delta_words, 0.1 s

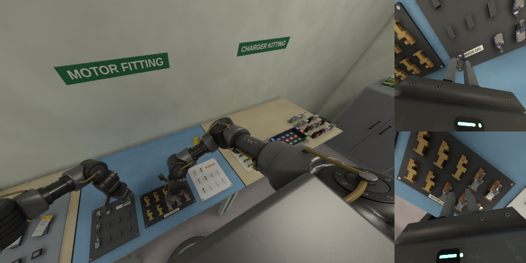R -133 749 257, -23 97 8, 31 0 95, 26. L -379 748 235, 2 100 -4, -97 3 23, 18. Base. Camera 797, 0 71 71, 100 0 0

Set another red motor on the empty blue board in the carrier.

R right 32 away 24 cw 1 L right 36 away 9 tipaway 1 cw 26 close 2 B500500500
